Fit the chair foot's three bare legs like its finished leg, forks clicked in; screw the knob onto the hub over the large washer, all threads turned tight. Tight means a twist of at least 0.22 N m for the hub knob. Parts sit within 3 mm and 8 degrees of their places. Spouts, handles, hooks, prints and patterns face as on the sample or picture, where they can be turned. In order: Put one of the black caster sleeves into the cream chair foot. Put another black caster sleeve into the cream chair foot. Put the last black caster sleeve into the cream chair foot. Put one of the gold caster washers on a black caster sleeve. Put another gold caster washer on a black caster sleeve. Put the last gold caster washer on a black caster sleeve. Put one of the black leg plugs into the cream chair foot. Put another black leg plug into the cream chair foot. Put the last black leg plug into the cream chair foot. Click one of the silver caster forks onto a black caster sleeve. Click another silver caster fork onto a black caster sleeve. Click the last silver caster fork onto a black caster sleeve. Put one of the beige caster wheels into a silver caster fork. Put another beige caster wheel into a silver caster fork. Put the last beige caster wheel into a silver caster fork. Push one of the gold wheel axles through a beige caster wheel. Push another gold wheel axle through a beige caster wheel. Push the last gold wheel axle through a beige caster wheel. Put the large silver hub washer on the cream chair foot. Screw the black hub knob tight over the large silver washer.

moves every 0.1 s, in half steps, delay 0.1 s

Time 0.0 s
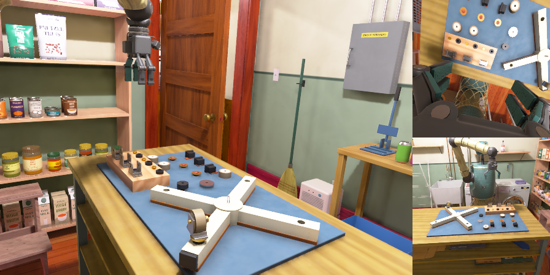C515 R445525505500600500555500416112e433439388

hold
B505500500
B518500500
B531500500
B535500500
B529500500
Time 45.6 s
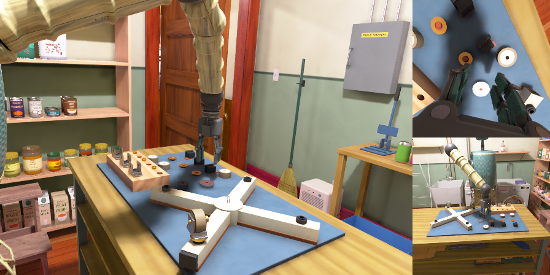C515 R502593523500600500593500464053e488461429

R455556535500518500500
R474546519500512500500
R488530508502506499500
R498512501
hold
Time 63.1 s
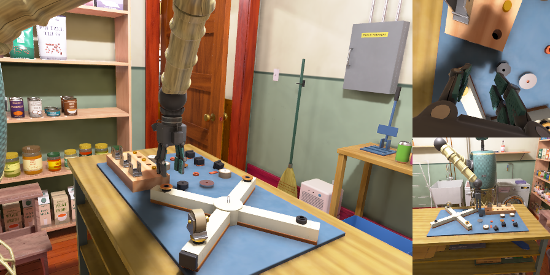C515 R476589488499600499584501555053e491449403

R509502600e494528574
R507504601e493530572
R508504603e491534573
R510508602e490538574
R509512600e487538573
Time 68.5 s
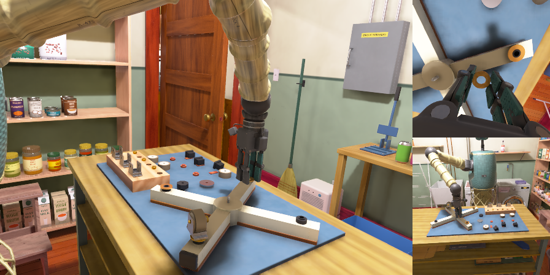C515 R540587465499600500583500555033e501467367

R562500412e498516436
R561502415e496516442
R561504415e496516446
R557508416e496518451
R553510421e497520457
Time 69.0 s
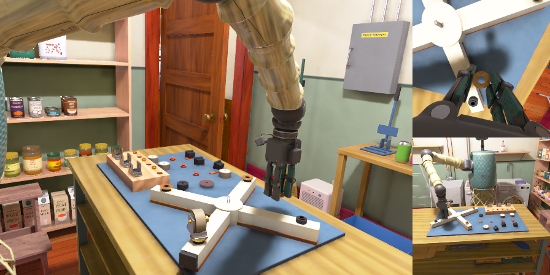C515 R558588441499600501584500555033e500472351

R543514437e498520468
R530516456
R517514476
R507510492
hold
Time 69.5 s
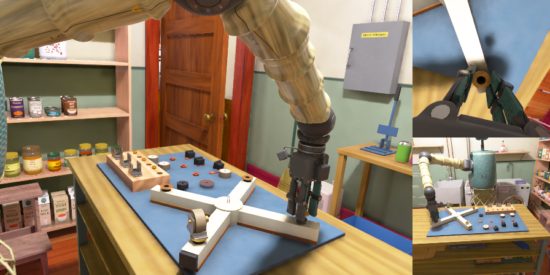C515 R567592428500600500584500555033e500476346

hold
R498498501
hold
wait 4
R498502501
R499504503
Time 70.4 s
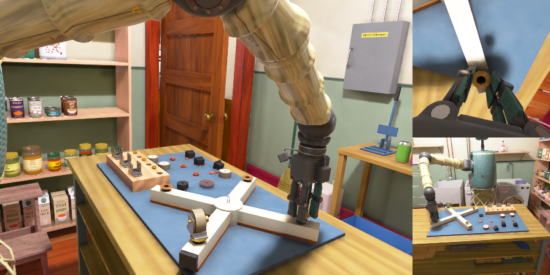C515 R567593428500600500584500555033e500476346

R499504503
R498504501
R498504501
R498504501
R498504501
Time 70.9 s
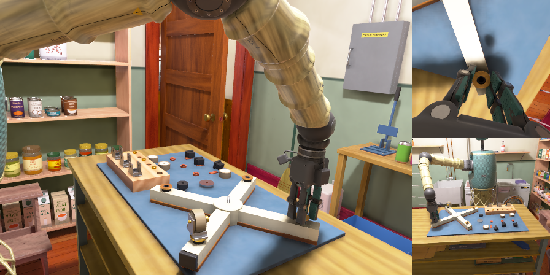C515 R567594428500600500584500555033e500477347

R500504500
hold
hold
R498500501500500500517
hold
hold
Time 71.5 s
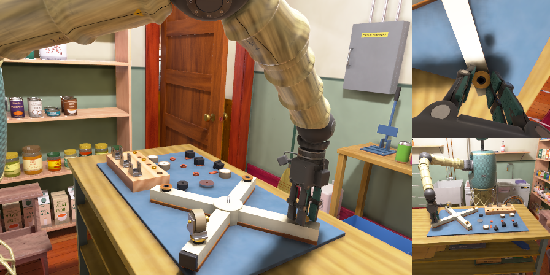C515 R567595428500600500584500555047e500477347

hold
hold
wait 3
R497490508
R491480518500498500500
R483476542501496502500
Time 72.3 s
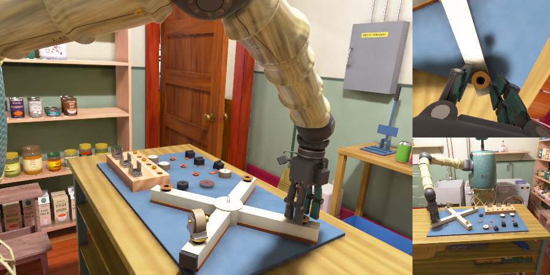C515 R566593430500600500583500555050e500476348

R472476565504496503500e504492527
R463484585504494503500e508498539
R457492594504492503503
R455494600504492503500
R456494602505492502500
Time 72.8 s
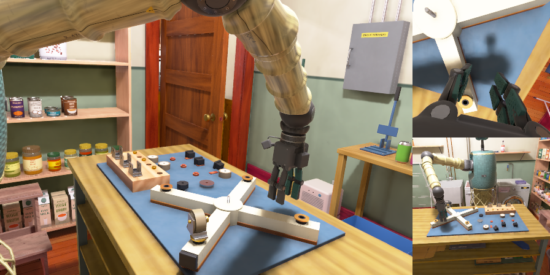C515 R556589452497600503580500560053e502474360

R456496602506492504500e508502561
R457498599504492505500e508510561
R459498598504494503500e507510564
R457498599504494503500
R455498600506492504500
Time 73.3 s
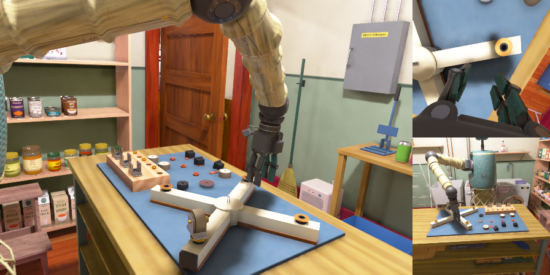C515 R545589479493600506575501566053e504475379

R455498600506492504500
R457500599504492503500e498514568
R457500599504492503500e497518571
R459500598504492505500e495518572
R457500599504492505500e492520571
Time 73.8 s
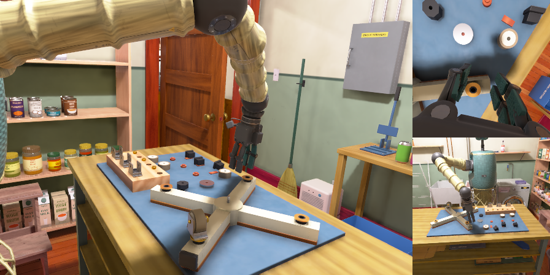C515 R533589507489599509570501571053e503478399

R455500600505494502500e490518574
R454504598505494502500e488522575
R457504599504492505500
R458506596504492505500
R459508598504492503500
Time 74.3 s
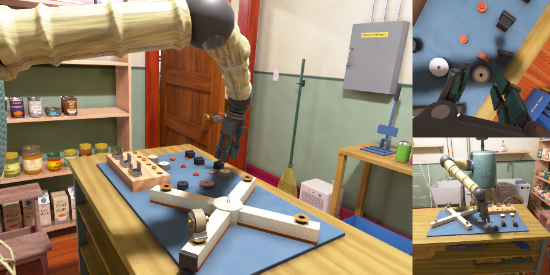C515 R521590534485598512565501576053e499485420

R458512596504494503500e475536577
R463520583504494503500e477540562
R472526565504496503500e480538554
R484524539503498501500e487530533
R491518518503498501500e494516514
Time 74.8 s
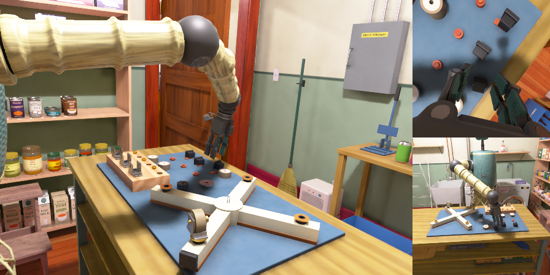C515 R512596554481597513561501579053e493495438

R496506506e499508503
R498500501e500500500
Re501498497
hold
hold
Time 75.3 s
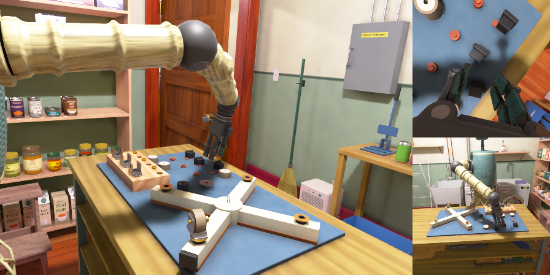C515 R512596554481597514561500580053e493495438

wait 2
R500508500
R499520498
R499532498
R500536500
R500528500
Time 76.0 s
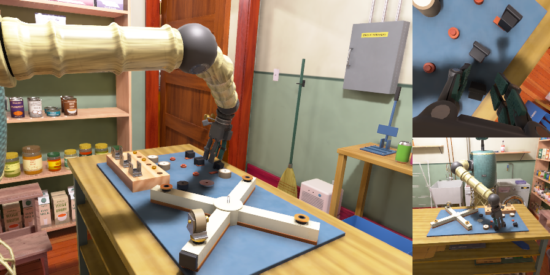C515 R512602554481597514560501580053e493499439

R500516500
R499506498
R499502498
hold
R500500500500500500460
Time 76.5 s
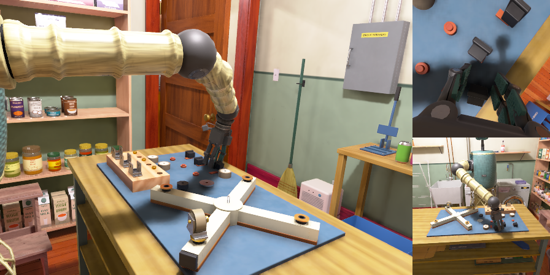C515 R512605554481597514561500580053e492500439

R500500500500500500460
R500500500500500500460
R500500500500500500461
hold
hold
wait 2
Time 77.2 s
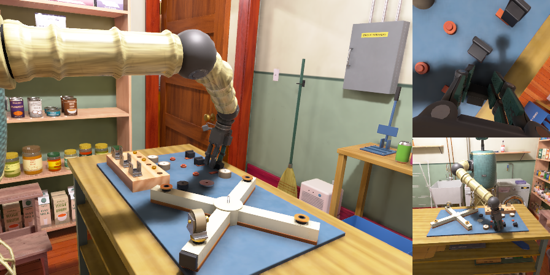C515 R512605554481597514561501580038e492500440

R498490501
R500480500499502498500
R506468495499506498500
R510462488499512498500
R520464481499520498500e509470478
R526474476496526497500e508474476
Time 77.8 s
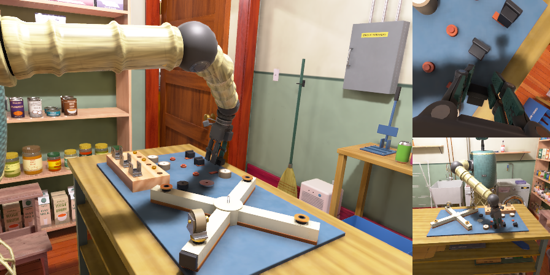C515 R514598552483598515566500575038e493493436

R534482470494530496500
R538490468494534496500
R538498468494536496500
R541500469494536496500
R541502469494534496500
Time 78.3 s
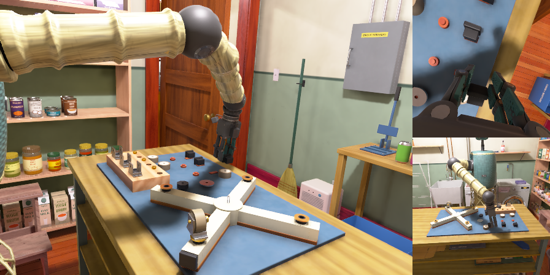C515 R524595544491599514586501551038e495487432

R542500468494534496500
R541500469494536496500
R540502467495536498500e505496491
R540504467493536499500
R540506467493536499500
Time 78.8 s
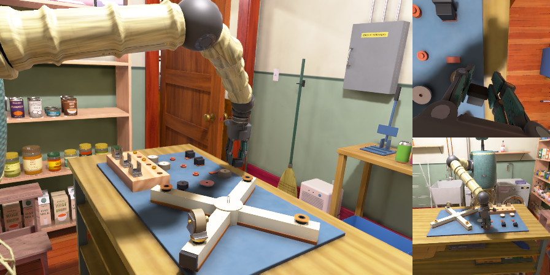C515 R535596535497599510598501520038e495484430

R538506468493534499500
R535508467493534499500
R536510465493536499500
R534514465494536501500
R527518464494534501500
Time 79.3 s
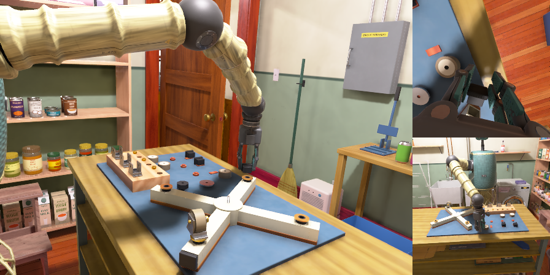C515 R546598526500600505599501486038e495484430

R521520465494530501500e505510491
R513518467496524500500
R506516471496518502500
R499508480498510501500
R497504488498504501500
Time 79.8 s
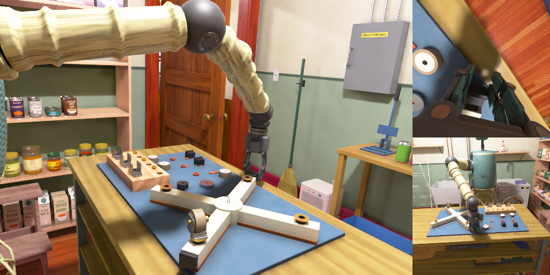C515 R550603517499600501593501463038e496485427

R497500495
hold
hold
hold
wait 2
R497498499502502499500
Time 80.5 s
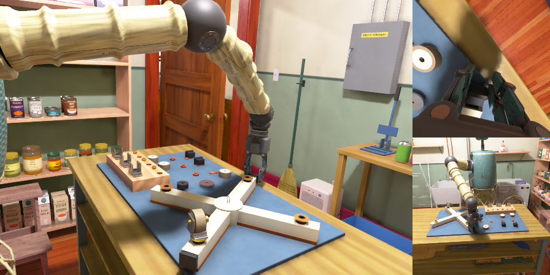C515 R550603516499600500592501462038e496485427

R496498497
R498498496501500497500
R498498496
R496500497
R495500494
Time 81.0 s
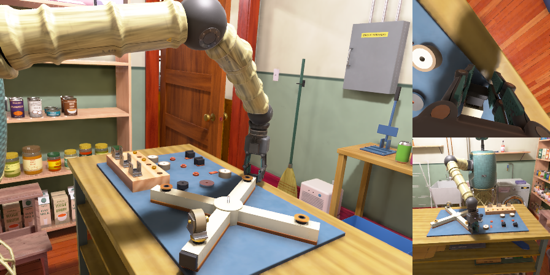C515 R549603515500600501592500461038e497483426

R496500491
R497498488
R493500486
R492500484
R490500480
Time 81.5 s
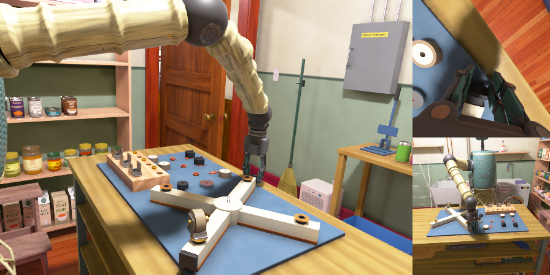C515 R548603513500600502592500462038e497481423

R489500478
R486500476
R488500475
R489500478
hold
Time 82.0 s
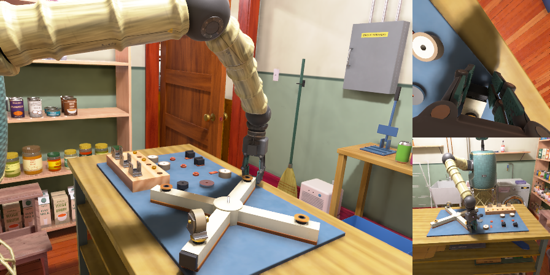C515 R547603510501600502592500461038e497478420

hold
hold
R491500487
hold
hold
hold
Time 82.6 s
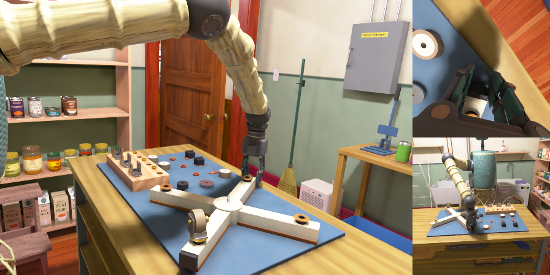C515 R547603510501600503592500461038e497478420

R497500495
R500500500
hold
R500500500498500501513
hold
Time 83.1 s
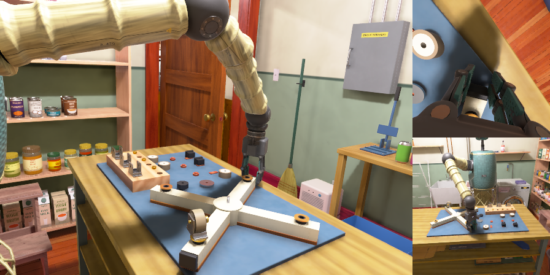C515 R547603510500600502592500461043e497479421

hold
hold
R498500501
hold
hold
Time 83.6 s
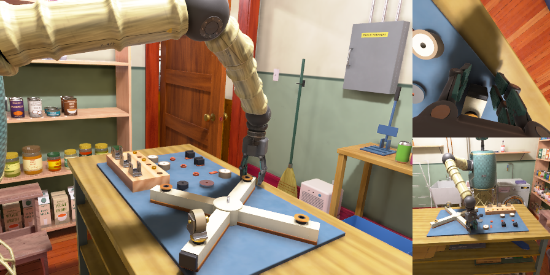C515 R547603510500600501592500461052e497479421

R502488504
R503472510
R499450521500496500500e496482500
R490434529500488500500e494476501
R471436541500478500500
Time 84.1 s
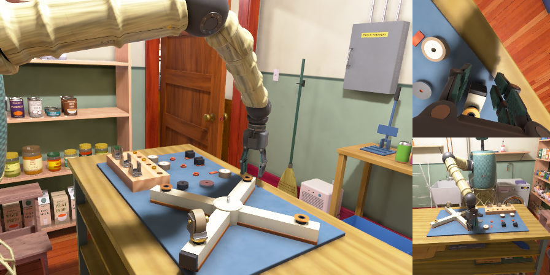C515 R546594514500600502594500465052e496475421

R451448555500470500503
R436468565498466501500
R428482571498464501500e480494541
R424496573500464500500e482504545
R423500571500464500500e480506545
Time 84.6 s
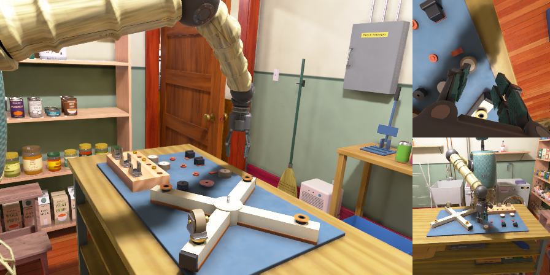C515 R529586531500600501600500496055e491471431

R422502574500462500500e478510551
R424504573500462500500e476512552
R424510573500464500500e475518554
R424514573500464500500e474522555
R427520569500464500500e474528555
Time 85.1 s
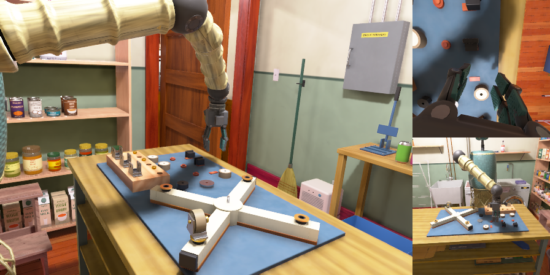C515 R508588551499600500595501531055e484475446

R431524567500464500500
R439534557500468500500
R452540543502476499500
R472534525502484499500
R489522510
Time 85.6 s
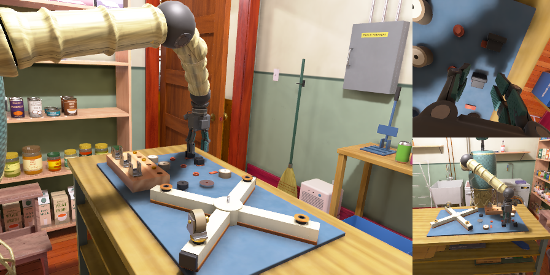C515 R494597564500600500584500555055e478484458

R497508504501498502500
hold
hold
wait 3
R500510500
R500520500499502498500
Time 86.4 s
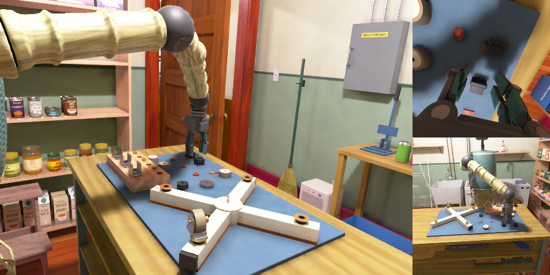C515 R493598565499600500583501556055e478485459

R500532500
R500536500
R500528500e503522501
R500516500
R500508500
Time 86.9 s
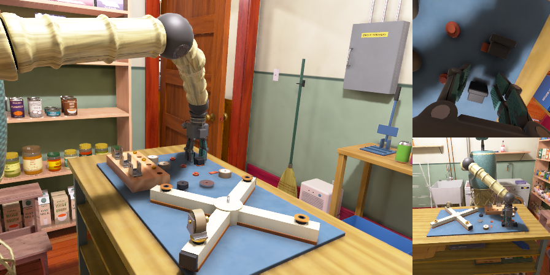C515 R493606565500600500584500555055e478491460

hold
hold
R500498500500502500460
R499498498500502500460
R500500500500500500460
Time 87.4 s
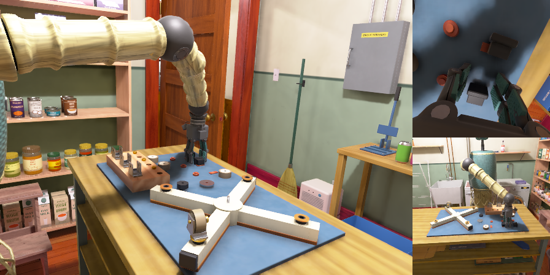C515 R493607565500600500584500554047e478491460

R500500500500498500461
hold
hold
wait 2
R498490501
R496480497
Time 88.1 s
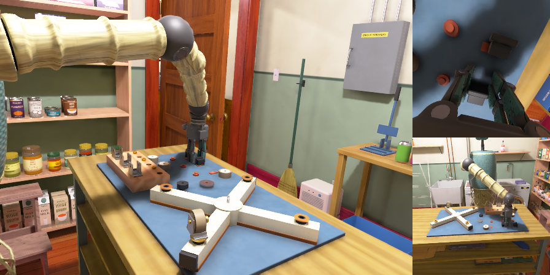C515 R493606565500600500584500555038e478490460

R494464487500498500500
R487456473501496502500
R479454452501492502500
R470458434500488500500e524436444
R464468422500484500500e525438437
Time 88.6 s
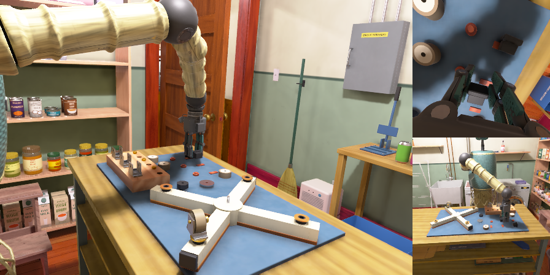C515 R489595555500600501580499560038e481476451

R458478414498484501500e522442436
R455486408498484501500
R457490407498484501500
R457492407496482502500
R457492407496482502500e513462440
